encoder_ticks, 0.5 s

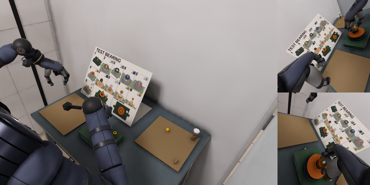R joints 20 33 -40 126 25 -81 27, 441 -102 936, 0 0 -100, 89 45 0, 21, tips 7 29 123, 25 65 125, 5 66 125, -10 40 61, -21 40 55. L joints 29 48 -28 120 58 -77 5, 484 196 1012, 0 0 -100, -77 63 0, 43, tips 15 -18 124, 24 -76 125, 7 -75 125, -10 -40 66, -21 -39 59. Torso joints 781. Base. Camera 20 -510 1568, 70 37 -62, 51 -86 6
2277,2423,1588,3477,2328,1125,2356,21,7,29,123,25,65,125,5,66,125,-10,40,61,-21,40,55,2376,2591,1735,3416,2704,1173,2103,43,15,-18,124,24,-76,125,7,-75,125,-10,-40,66,-21,-39,59,781,0,0,2048

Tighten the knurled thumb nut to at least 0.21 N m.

2249,2304,1566,3484,2063,937,2601,5,24,58,112,21,50,120,5,52,119,-10,41,57,-21,41,51,2374,2593,1736,3416,2705,1175,2102,43,15,-18,124,24,-75,125,7,-75,125,-10,-40,66,-21,-39,59,781,0,0,2048
